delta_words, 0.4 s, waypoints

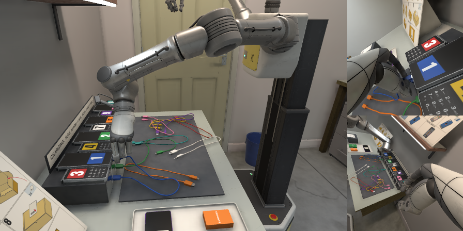R 24 -32 1285, 12 99 -12, -71 0 -70, 23, tips 15 31 134, 25 70 135, 6 71 135, -11 71 131. L -169 408 567, -6 100 -7, -17 6 98, 0, tips 18 -40 121, 20 -62 123, 7 -49 68, -11 -47 60. Base. Camera 487, 0 41 91, 100 0 0

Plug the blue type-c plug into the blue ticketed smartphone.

R left 2 down 1 near 1 tipaway 0 open 1t500500500i500500500m500500500 L left 1 down 1 away 1 tipaway 0t503478490i503521488m500501501r500500500
